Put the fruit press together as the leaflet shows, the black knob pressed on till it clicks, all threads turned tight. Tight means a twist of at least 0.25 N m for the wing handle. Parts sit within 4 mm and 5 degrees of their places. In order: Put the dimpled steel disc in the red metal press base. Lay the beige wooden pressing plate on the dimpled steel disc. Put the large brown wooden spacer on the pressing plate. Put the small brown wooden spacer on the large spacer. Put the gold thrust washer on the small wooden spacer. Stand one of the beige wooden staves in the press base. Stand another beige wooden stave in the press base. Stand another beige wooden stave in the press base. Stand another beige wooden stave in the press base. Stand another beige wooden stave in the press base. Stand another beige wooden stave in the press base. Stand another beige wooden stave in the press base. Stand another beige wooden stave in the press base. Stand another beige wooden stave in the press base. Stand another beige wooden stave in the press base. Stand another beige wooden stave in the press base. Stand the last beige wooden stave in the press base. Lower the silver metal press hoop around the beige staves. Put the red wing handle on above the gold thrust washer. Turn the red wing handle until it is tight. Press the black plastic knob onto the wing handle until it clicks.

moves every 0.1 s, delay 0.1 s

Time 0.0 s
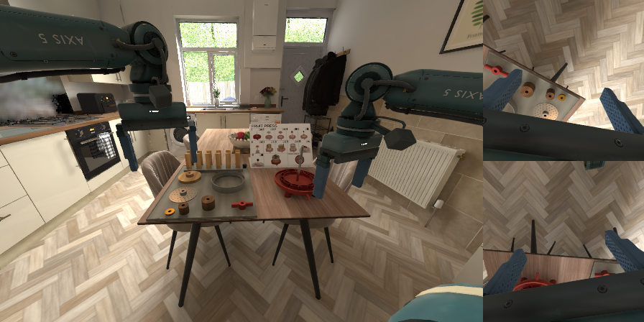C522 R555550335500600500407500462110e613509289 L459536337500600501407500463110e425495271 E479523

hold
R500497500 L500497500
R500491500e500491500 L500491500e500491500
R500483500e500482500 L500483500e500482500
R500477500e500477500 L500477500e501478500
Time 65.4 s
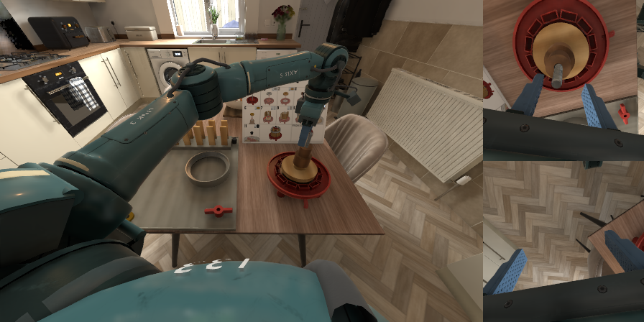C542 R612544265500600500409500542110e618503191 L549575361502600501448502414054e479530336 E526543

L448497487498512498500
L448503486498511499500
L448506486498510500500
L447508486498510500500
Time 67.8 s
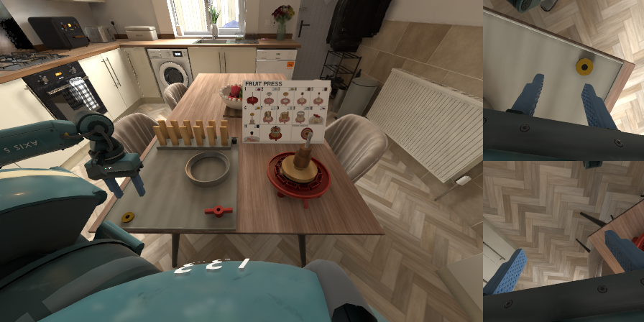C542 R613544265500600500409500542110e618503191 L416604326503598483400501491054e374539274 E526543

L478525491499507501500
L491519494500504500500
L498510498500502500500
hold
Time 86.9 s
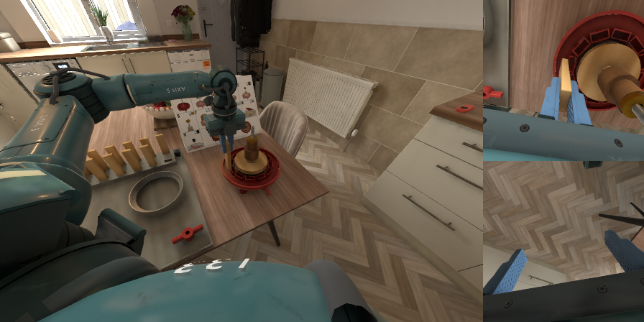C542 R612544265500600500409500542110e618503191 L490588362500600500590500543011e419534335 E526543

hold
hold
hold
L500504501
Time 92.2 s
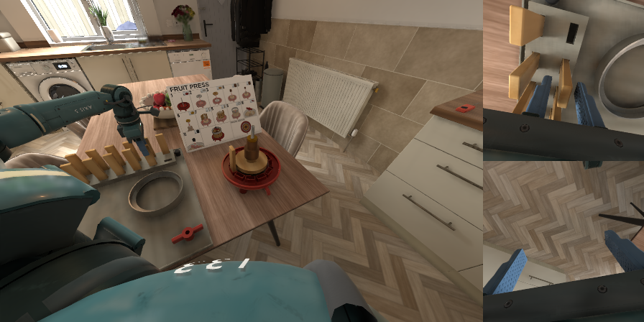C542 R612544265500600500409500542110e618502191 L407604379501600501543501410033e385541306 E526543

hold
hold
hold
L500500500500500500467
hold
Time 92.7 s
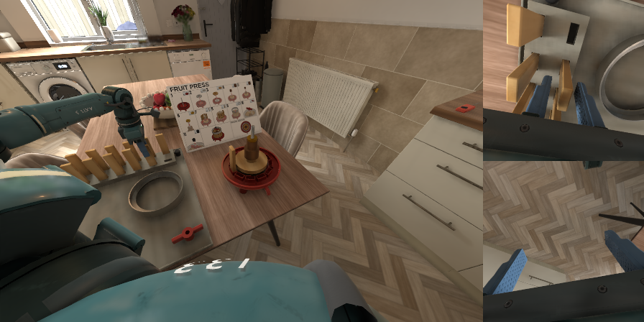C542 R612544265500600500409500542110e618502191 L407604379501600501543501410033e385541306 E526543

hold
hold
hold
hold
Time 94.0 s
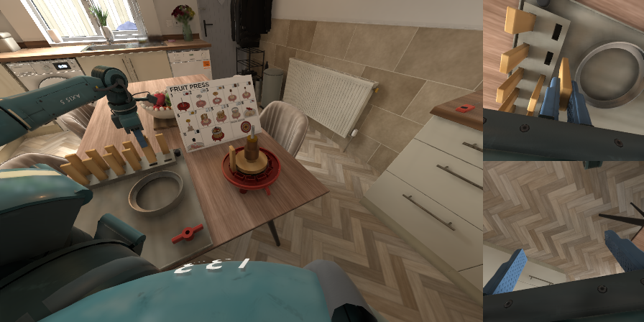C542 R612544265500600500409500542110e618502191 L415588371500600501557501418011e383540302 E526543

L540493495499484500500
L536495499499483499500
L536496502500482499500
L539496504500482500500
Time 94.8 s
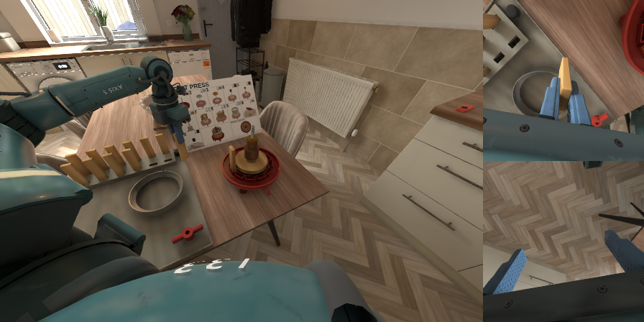C542 R612544265500600500409500542110e618502191 L450583369500600501590500457011e395538318 E526543

L541499506500482499500
L539500505501482500500
L539502504501486500500
L540504503500490500500
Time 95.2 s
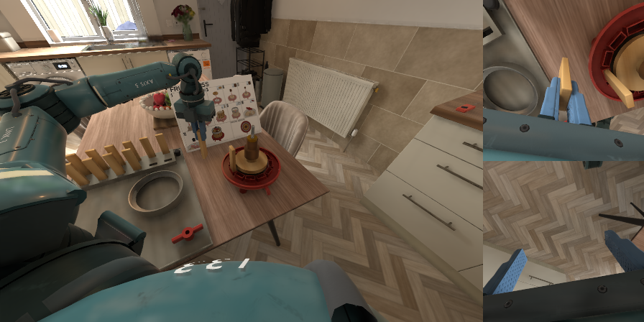C542 R612543265500600500409500542110e618502191 L468582372501600501598500483011e406536328 E526543

L541509502500494500500
L540512501
L530511500
L519509499
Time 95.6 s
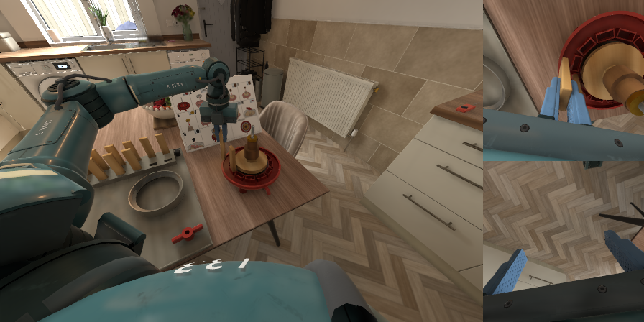C542 R612543265500600500409500542110e618502191 L486586373500600501600500493011e420537335 E526543

L509505499
L503501500
hold
hold
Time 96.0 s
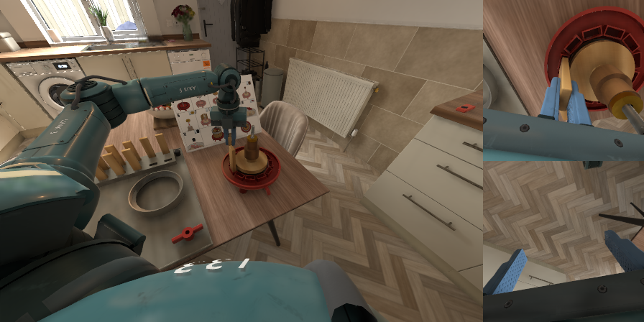C542 R612543265500600500409500542110e618502191 L491588373501600501600499492011e424538337 E526543

L500504500
L500508500499500499500
L499510500
L499510501
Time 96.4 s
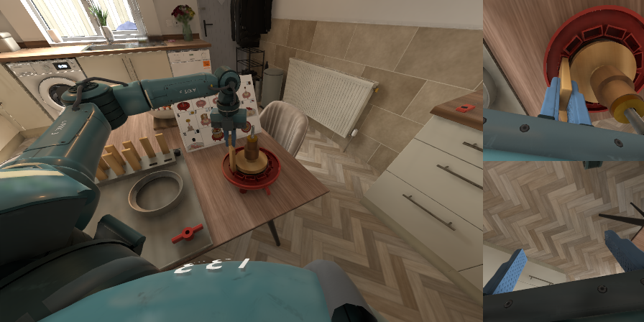C542 R612543265500600500409500542110e618502191 L491591373501600500600499492011e424539337 E526543

L500511500
L500510500
L500506500
hold
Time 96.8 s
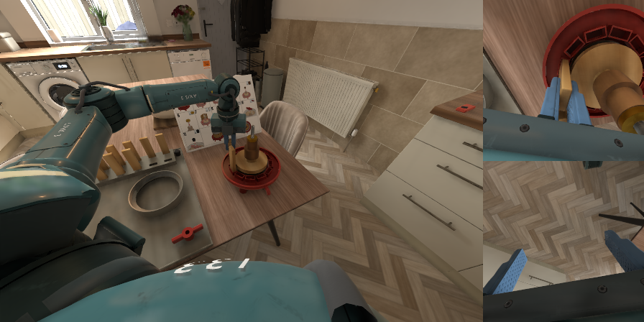C542 R612543265500600500409500542110e618502191 L491595373502600500600498492011e423540337 E526543

hold
L500501500500500500519
hold
hold
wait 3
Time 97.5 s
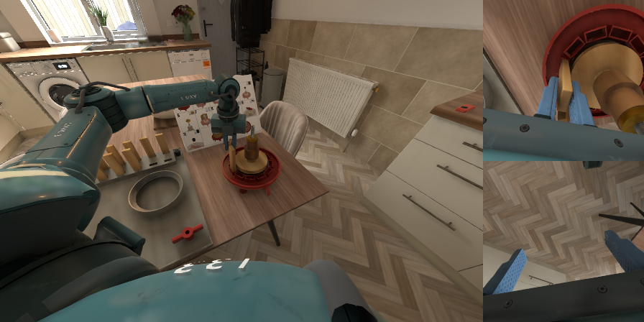C542 R612543265500600500409500542110e618502191 L491595373502600500600498492021e423540337 E526543

hold
hold
L500494500
L500484500e501489500
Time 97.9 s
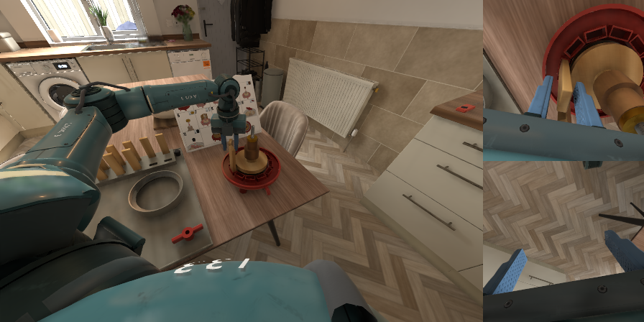C542 R612543265500600500409500542110e618502191 L491595373502600500600498492030e423541337 E526543

L499470500e501484500
L496458500500500500503
L485456500500503500500
L470463500500509501500
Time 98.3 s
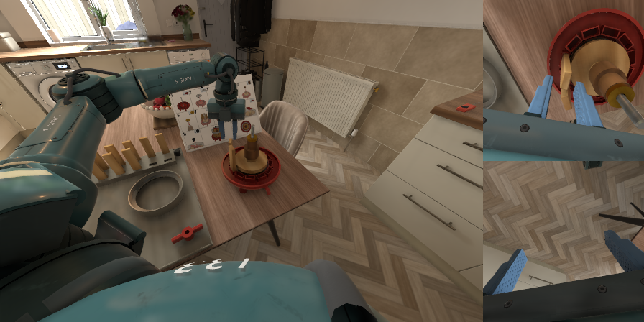C542 R612543265500600500409500542110e618502191 L489580373502600500600498492033e423535336 E526543

L458472500500514501500
L451480500500516500500
L448485499500516500500
L447489499500515500500
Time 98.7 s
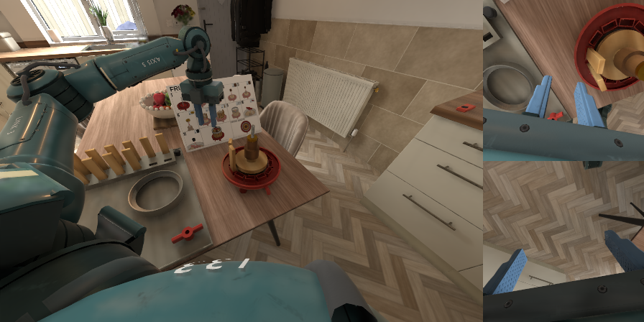C542 R612543265500600500409500542110e618502191 L470568373501600501596499471033e412532331 E526543

L448493499500516501500
L447496500500516501500
L447500500499516500500
L446503499499516500500
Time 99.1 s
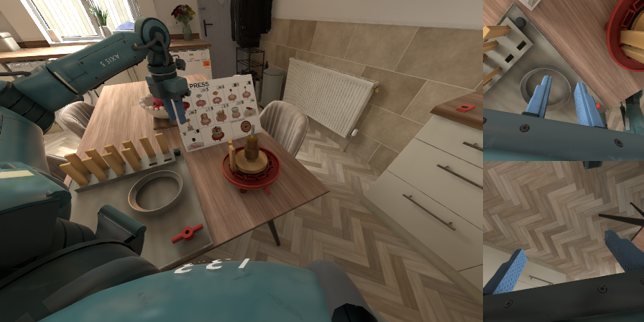C542 R612543265500600500409500542110e618502191 L447566372501600501586500450033e398534321 E526543

L447507499500517501500
L448511500501517501500
L448515500500517500500
L449518499500516500500
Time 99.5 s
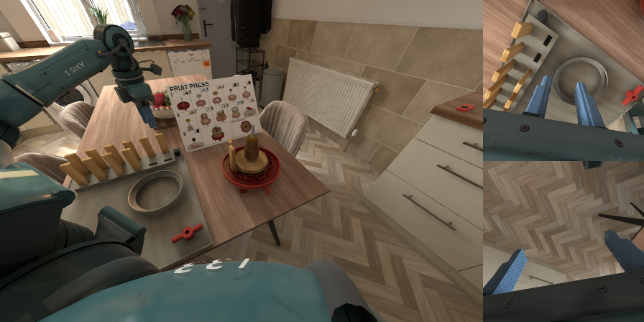C542 R612543265500600500409500542110e618502191 L424569372500600501571500429033e389537310 E526543

L451520500500516500500
L452523500500516500500
L457529500500514500500
L464536499501512501500
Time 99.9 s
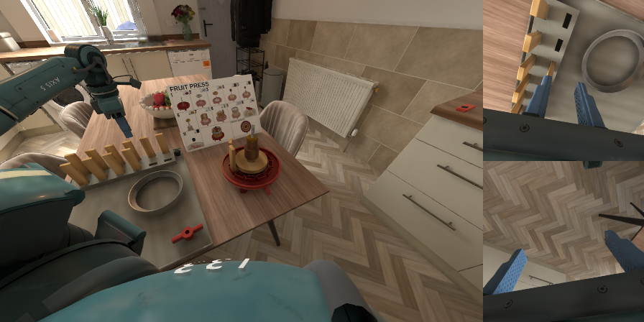C542 R612543265500600500409500542110e618502191 L402579372501600501552500415033e383539301 E526543

L476542499501509501500
L488545500500504500500
L496540501
L500529500
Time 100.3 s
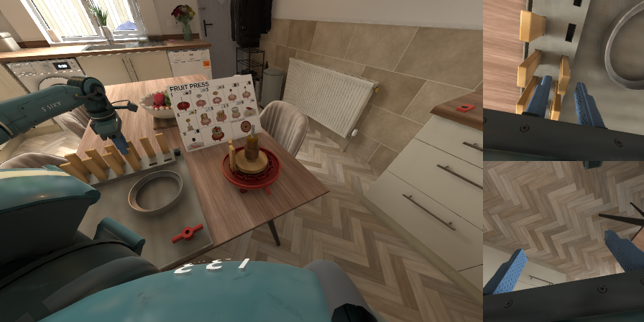C542 R612543265500600500409500542110e618502191 L393598372501600500543500410033e381540297 E526543

L501517500
hold
L500501500
hold
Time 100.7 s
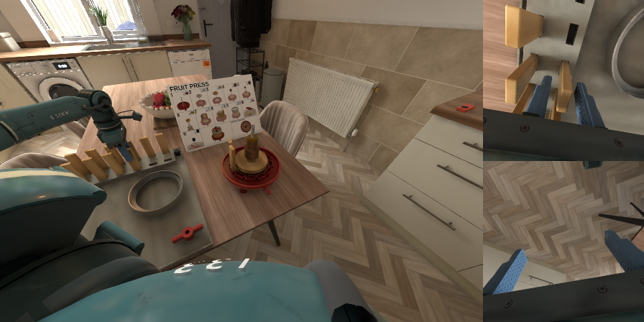C542 R612543265500600500409500542110e618502191 L393604372501600501543500410033e381541298 E526543

hold
L500500500500500500467
hold
hold
hold
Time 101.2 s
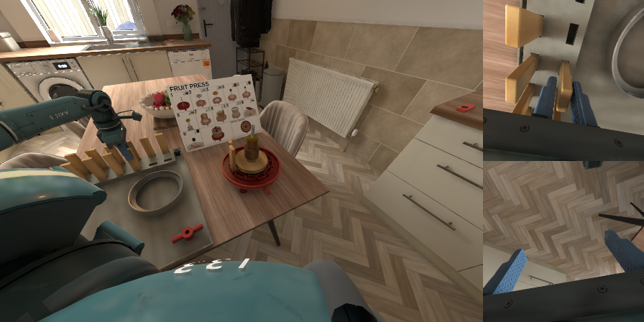C542 R612543265500600500409500542110e618502191 L393604372501600501543500410016e381541297 E526543

hold
hold
L500494500
L500483500
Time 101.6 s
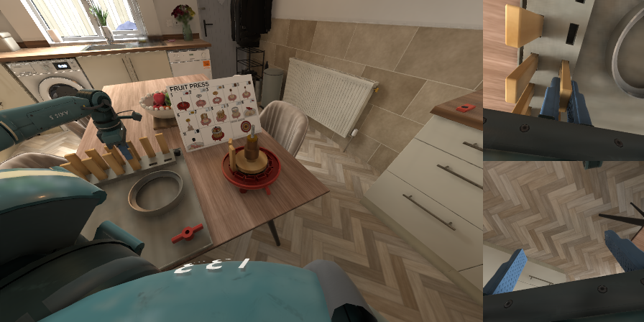C542 R612543265500600500409500542110e618502191 L393604372501600501543500410011e381541297 E526543

L507474502
L520469505
L535472507500497500500
L545481509500491500500
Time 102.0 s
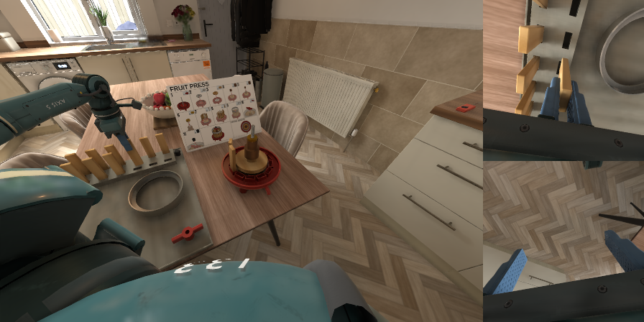C542 R612543265500600500409500542110e618502191 L399592374501600501544501410011e381540298 E526543

L551488510500489500500e514497523
Re501500500 L552492511500490500500e516494526
L552494511500490500500
L553494511500491500500
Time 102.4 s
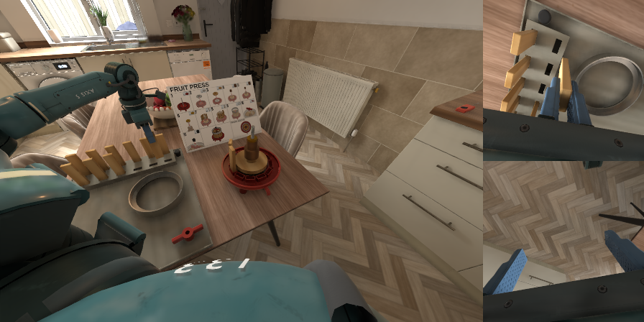C542 R612544265500600500409500542110e618502191 L421587378500600501557501418011e387539308 E526543

L553495510500491500500
L552495511500491500500
L552494511500491499500
L553494511500491499500
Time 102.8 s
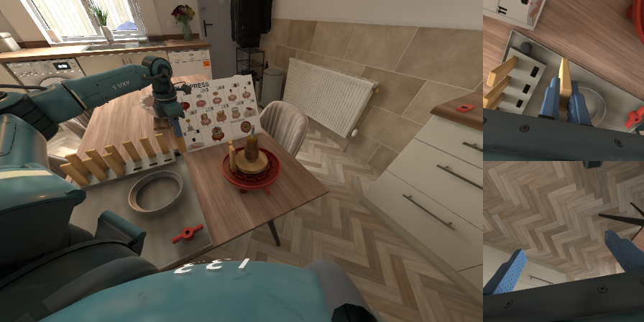C542 R612544265500600500409500542110e618503191 L445585383500600501568500427011e397537320 E526543

L553495510500491500500
L553496509500491500500e537492523
L553498507501491500500e537494520
L553500504501491500500e538498518
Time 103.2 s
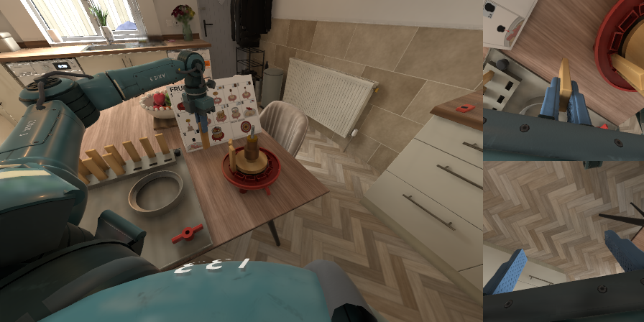C542 R612544265500600500409500542110e618503191 L468583387500600500578500437011e413535332 E526543

L551505499500493500500e535500514
L547509493
L538512490
L524511490
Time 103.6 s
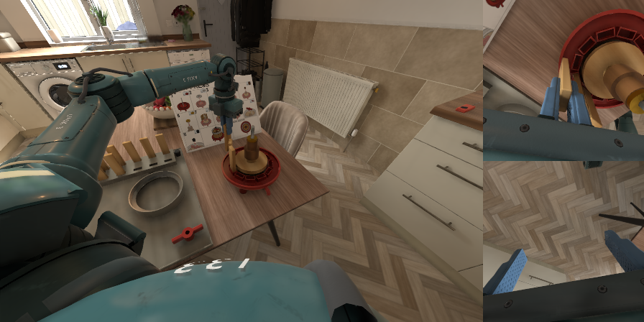C542 R612544265500600500409500542110e618503191 L490586385500600500582500443011e428535338 E526543

L512507492
L505503496
L501501499
hold
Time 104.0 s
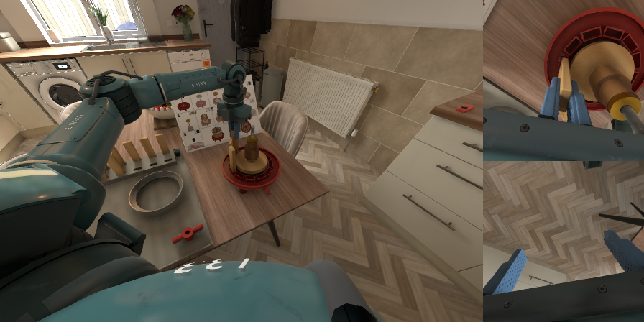C542 R612544265500600500409500542110e618503191 L495589382500600500582500443011e432536339 E526543

hold
L499504500500499500500
L499508500
L499510500
L500510500
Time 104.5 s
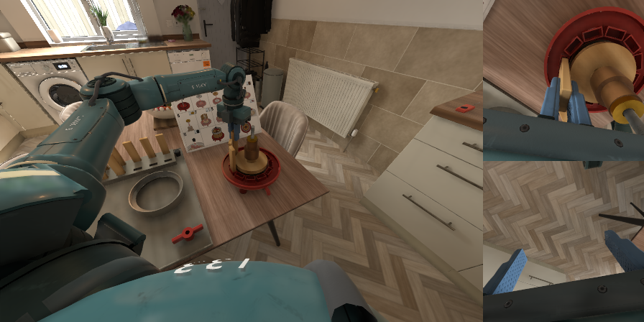C542 R612544265500600500409500542110e618503191 L494590382500600500583500444011e432537339 E526543

L500510500
L500510500
L500506500
L500502500
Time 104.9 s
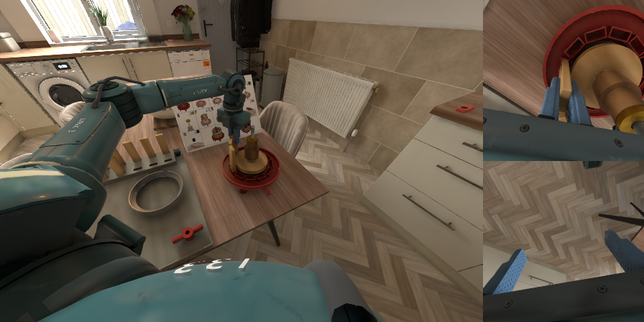C542 R612544265500600500409500542110e618503191 L494595382500600500583500444011e431539339 E526543

hold
L500501500
L500501500500500499519
hold
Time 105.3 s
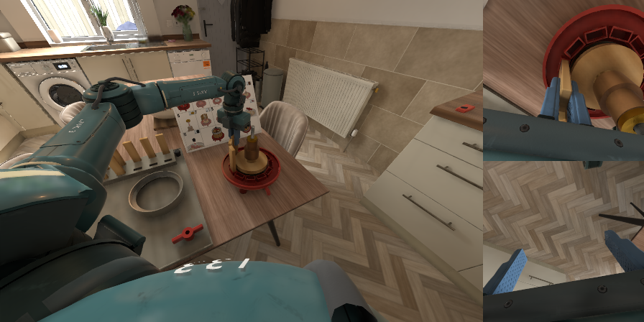C542 R612544265500600500409500542110e618503191 L494595382501600501583500444012e431539339 E526543

hold
hold
L500498500
L500489500
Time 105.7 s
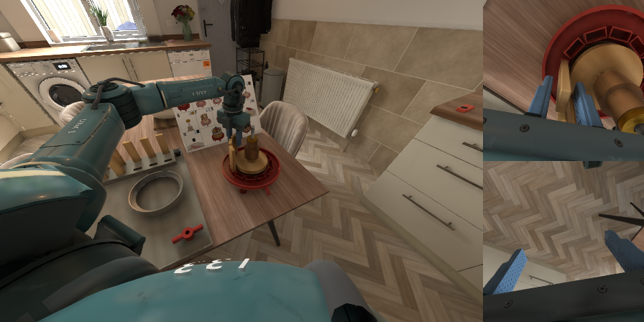C542 R612544265500600500409500542110e618503191 L494595382501600500583499444030e431539339 E526543

L499477500
L496464500
L489458498500500500503
L474465496500503501500
